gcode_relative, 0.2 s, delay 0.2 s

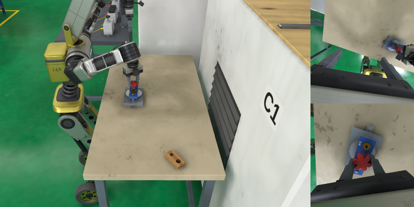R 341 -30 955, 0 1 -100, 92 39 0, 45. L 349 250 1207, 0 0 -100, 0 -100 0, 110. Base. Camera 244 -1372 1820, 14 78 -60, 99 -16 2

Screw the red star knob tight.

T1 G91 G1 X0.0 Y0.0 Z0.0 A0.0 B0.0 C-0.2 S55.7
